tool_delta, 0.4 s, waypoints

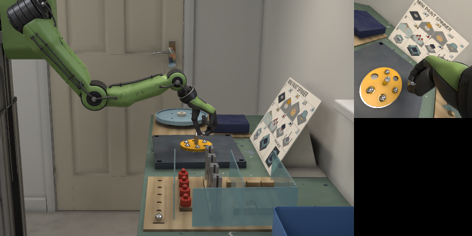R 102 518 1702, 0 100 0, 99 0 14, 13, tips 15 32 124, 24 61 125, 7 60 126, -10 42 58. Base. Camera 627, 0 27 96, 100 -1 0

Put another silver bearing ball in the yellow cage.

R542519528499501489487t500507498i499497499m500496499r500500501 B500500500
